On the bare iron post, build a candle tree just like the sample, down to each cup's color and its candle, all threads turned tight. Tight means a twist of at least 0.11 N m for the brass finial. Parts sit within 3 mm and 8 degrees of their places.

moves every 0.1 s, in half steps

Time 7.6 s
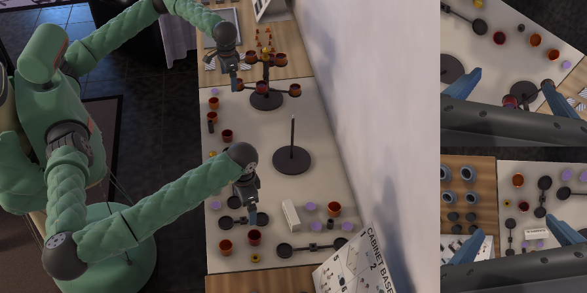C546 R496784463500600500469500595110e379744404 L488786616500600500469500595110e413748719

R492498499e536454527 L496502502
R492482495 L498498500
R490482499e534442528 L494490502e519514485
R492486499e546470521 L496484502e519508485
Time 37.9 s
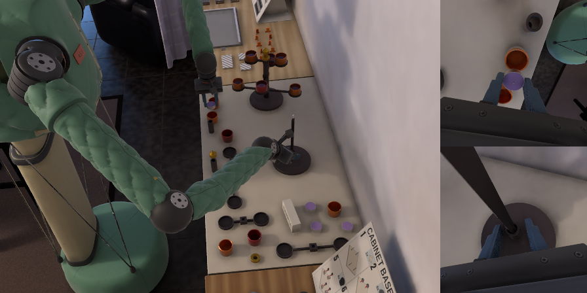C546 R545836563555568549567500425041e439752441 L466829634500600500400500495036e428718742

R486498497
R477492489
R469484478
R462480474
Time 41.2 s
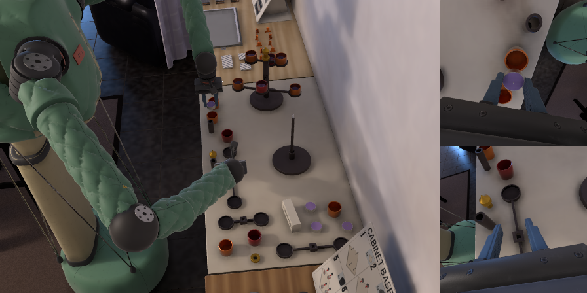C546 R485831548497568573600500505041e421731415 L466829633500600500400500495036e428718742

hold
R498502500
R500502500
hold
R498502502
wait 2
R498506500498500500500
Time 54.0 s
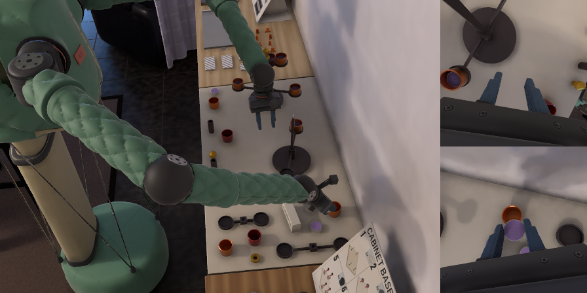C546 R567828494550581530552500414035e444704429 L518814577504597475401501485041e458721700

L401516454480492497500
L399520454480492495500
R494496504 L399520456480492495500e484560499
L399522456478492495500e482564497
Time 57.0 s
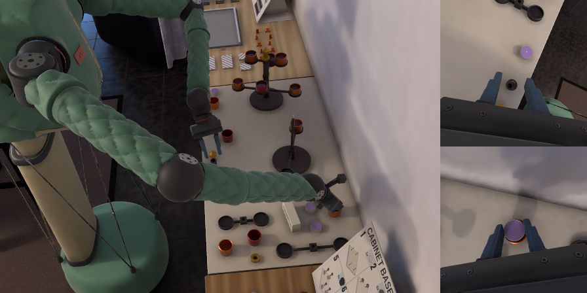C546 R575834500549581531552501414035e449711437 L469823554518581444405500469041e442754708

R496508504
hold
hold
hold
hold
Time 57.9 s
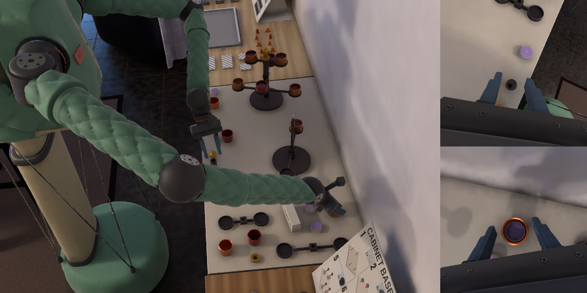C546 R575837500550581531552501414064e450713438 L469823554518581444405500469041e442754708

R494518504498500498460
R496510504498500498460
R498498504498500498460
R496492506498500498460
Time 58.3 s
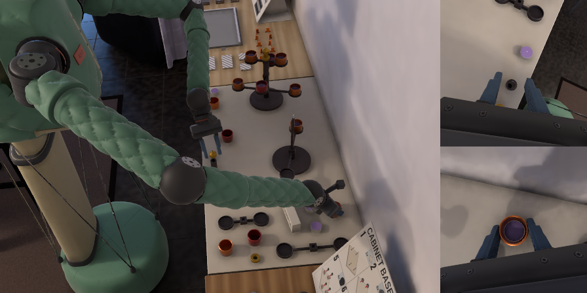C546 R575841500550581531552501414047e450716439 L469823554518581444405500469041e442754708

R494492506496502498490
R496492506496502498490
R498492506498502498490
hold
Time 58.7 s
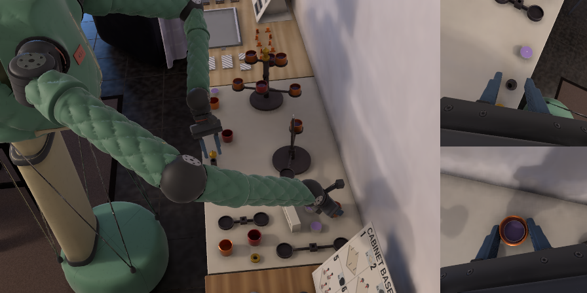C546 R575841500550581530551500414047e451715439 L469823554518581444405500469041e442754708

R496492504
R496482504498500500500
R496470506
R492454506
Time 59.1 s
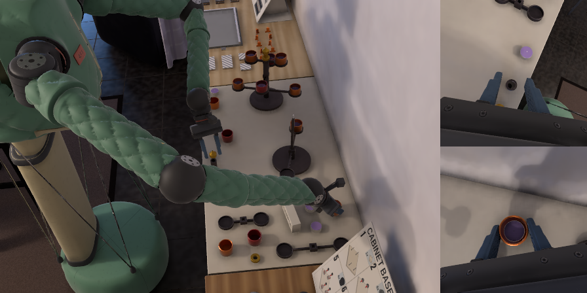C546 R575838500550581531552500414047e450714438 L469823554518581444405500469041e442754708

R487444509498500498500
R465446520498496500500
R444458531498494500500
R420466543498490500500e498526500
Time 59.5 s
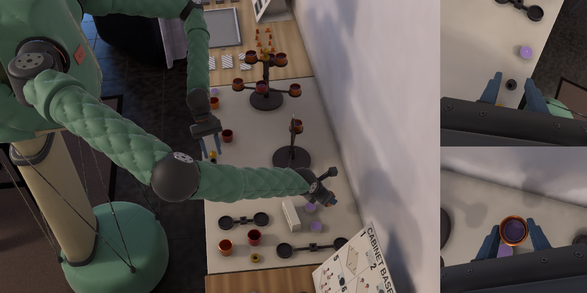C546 R567828504549581532556499417047e447706433 L469823554518581444405500469041e442754708

R405472552500488502500e487532491
R393476557500486502500e492526494
R395478556500484500500e502512504
R397480556498484500500e509508510
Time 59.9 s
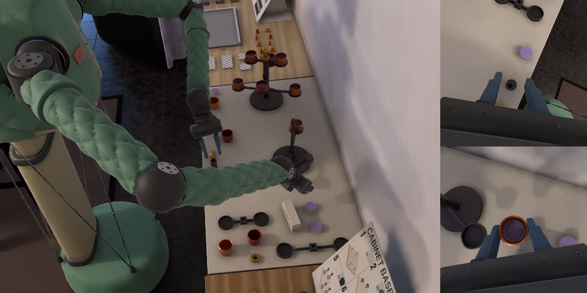C546 R547823515545581538563501423047e439704425 L469823554518581444405500469041e442753708

R403482554498482498500e513508513
R417482547498484498500e515506515
R428488538500488500500e523502523
R444496529500492502500
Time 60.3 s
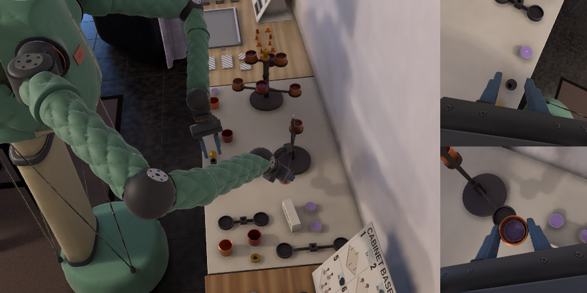C546 R533819524542581541570499429047e434704420 L469823554518581444405500469041e442754708

R461496520500494502500
R477502511
hold
hold
hold
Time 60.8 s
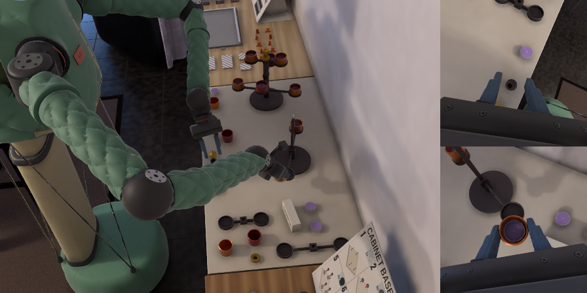C546 R530818525541581542572500430047e433704419 L469823554518581444405500469041e442754708

R497504512 L494510500
R503508520 L494518500
R514512533 L492530500
R522514539 L494538500
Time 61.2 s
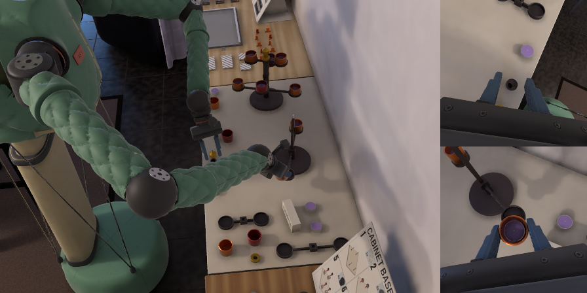C546 R532819528541581542572500430047e436705422 L469826554518581444405500469041e441755708

R520518537 L494542502e507508482
R512520527 L496540502
R501524516 L494532500
R493526508 L492524498500500498460
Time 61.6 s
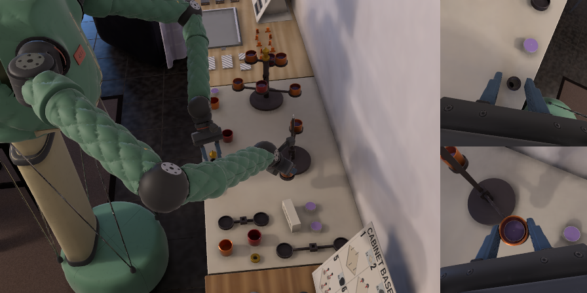C546 R537823533541581542572500430047e441708427 L469834554518581444405500469041e440759707

R488524503 L494514500
R490522503500500502518
hold
hold
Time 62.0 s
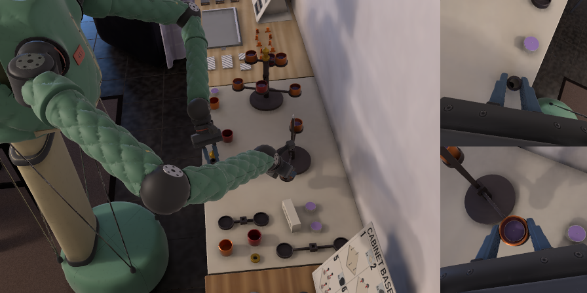C546 R537826533541581542572500430055e442710428 L469835554519581444405501469023e439761707

hold
hold
hold
L496500500
R490494503e539492542 L496492500
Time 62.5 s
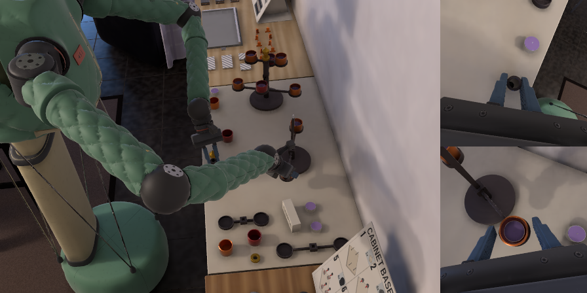C546 R537826533541581542572500430065e442710428 L469835554519581444405501469023e439760707

R490482503 L494480500
R492468500 L496464502
R494462496498502500476 L500448502e530456492
R499468480498508502500 L518436503
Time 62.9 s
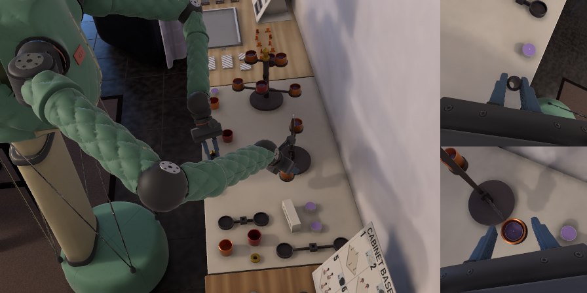C546 R537819532542581541571499429051e441705426 L470826554519581444405501469023e441756708

R502484460496512502500 L542430503
R508498433496520504500e515498515 L560428506
R513506417496526504500e515504515 L568428506
R516514401494532506500e511512511 L575426508
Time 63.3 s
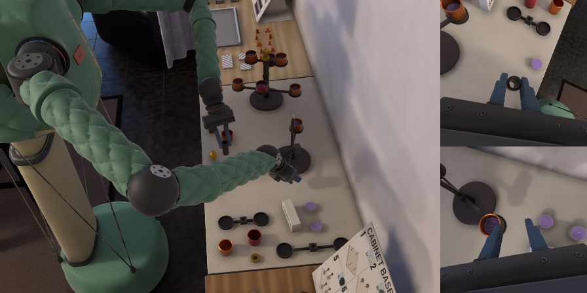C546 R540818520545583534561500421041e436703421 L482813555519581444405501469023e447744708

R516522393494534506500e513518513 L575426508
R517526391494534508500 L575426508
R519528389494534508500 L575426510e533440476
R517530391496534508500 L575426508
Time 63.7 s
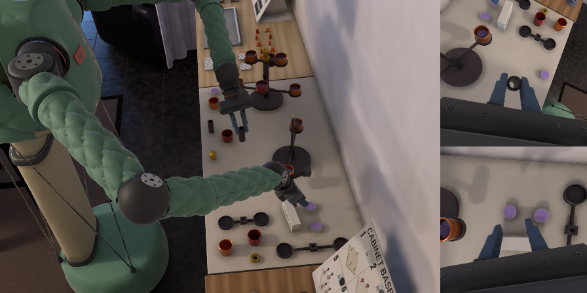C546 R545823494547586519538500407041e431704417 L500796557519581444405501469023e452730708

R517530391496536506500 L577426509
R516530395496534506500e534528532 L575428508
R514530401496532508500e540524538 L577426509
R515524417498526506500e542526540 L581432509
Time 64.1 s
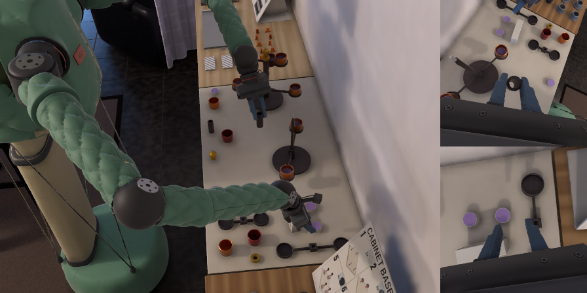C546 R549828475546589508518500402041e428706415 L514783558518581444405500470023e455719707

R510520433498522504500e545528541 L585440511
R505514452498516504500e545530541 L589454509
R502506470498510502500e545528541 L585468509
R497504484 L575486509
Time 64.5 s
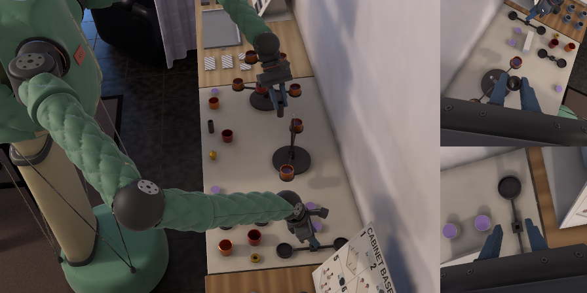C546 R552832464544590503506500400041e428707415 L535773560518581444405500470023e459713703

R496502496498502500500 L563494508
L542498505
R494500502 L528500504
L512500503
